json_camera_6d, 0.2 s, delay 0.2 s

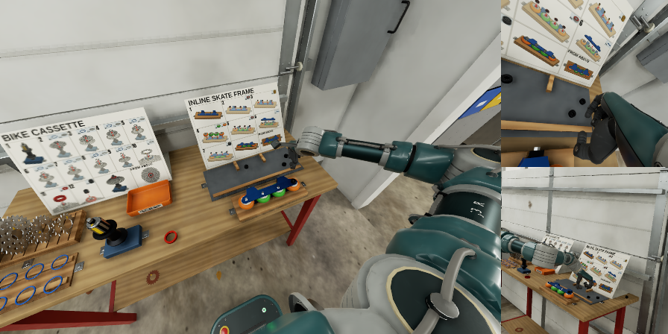R 170 -21 705, 1 67 74, 3 -74 67, 16, tips 17 25 106, 17 68 108, 6 43 74, -10 40 66, -22 40 60. Base. Head -23 48. Camera 575, 0 -67 -74
{"arm": {"position": [0.170, -0.021, 0.705], "rotation": [-0.999, -0.016, 0.032, 0.033, -0.740, 0.672], "gripper": 0.016, "thumb": [0.017, 0.025, 0.106], "index": [0.017, 0.068, 0.108], "middle": [0.006, 0.043, 0.074], "ring": [-0.010, 0.040, 0.066], "little": [-0.022, 0.040, 0.060]}, "base": [0.000, 0.000, 0.000], "head": [-0.396, 0.835]}

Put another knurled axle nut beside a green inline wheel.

{"arm": {"position": [0.171, -0.063, 0.745], "rotation": [-0.891, 0.345, -0.295, -0.454, -0.662, 0.596], "gripper": 0.016, "thumb": [0.017, 0.025, 0.107], "index": [0.017, 0.068, 0.108], "middle": [0.006, 0.044, 0.074], "ring": [-0.010, 0.040, 0.066], "little": [-0.022, 0.040, 0.060]}, "base": [0.000, 0.000, 0.000], "head": [-0.394, 0.835]}
